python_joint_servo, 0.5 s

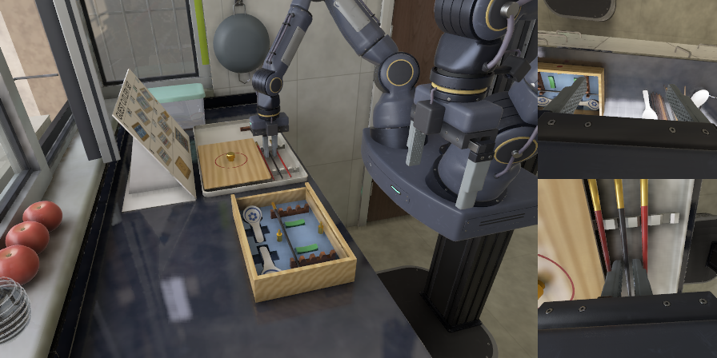R joints 19 35 11 112 -45 39 -64, 417 -274 26, 0 0 -100, -100 0 0, 14. L joints -17 -10 -25 109 -25 79 -3, 310 347 276, 0 0 -100, 0 100 0, 110. Torso joints 524. Base. Camera 639 733 557, -18 -84 -52, -97 23 -4
right.servo_j([0.339, 0.606, 0.185, 1.957, -0.777, 0.672, -1.121])
right.gripper.move(0.014)
left.servo_j([-0.305, -0.175, -0.437, 1.902, -0.431, 1.371, -0.048])
left.gripper.move(0.110)
torso.move(0.524)
base.move(0.000, 0.000, 0.000)

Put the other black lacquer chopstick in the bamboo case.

right.servo_j([0.340, 0.602, 0.187, 1.957, -0.775, 0.675, -1.126])
right.gripper.move(0.000)
